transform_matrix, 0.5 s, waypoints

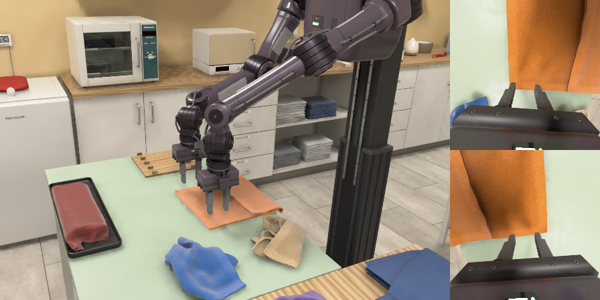R 545 -114 850, -1 0 -100, 100 -1 -1, 40. L 552 107 851, 0 0 -100, -100 1 0, 40. Base. Camera 1046 1099 1482, -43 -82 -38, -89 45 2
right matrix: 0.011 1.000 -0.007 0.545 1.000 -0.011 -0.004 -0.114 -0.004 -0.007 -1.000 0.850; gripper: 0.040
left matrix: -0.005 -1.000 -0.001 0.552 -1.000 0.005 0.001 0.107 -0.001 0.001 -1.000 0.851; gripper: 0.040
base: 0.000 0.000 0.000

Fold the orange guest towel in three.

right matrix: 0.013 1.000 -0.002 0.545 1.000 -0.013 -0.004 -0.114 -0.004 -0.002 -1.000 0.852
left matrix: -0.006 -1.000 -0.001 0.551 -1.000 0.006 0.001 0.107 -0.001 0.001 -1.000 0.852
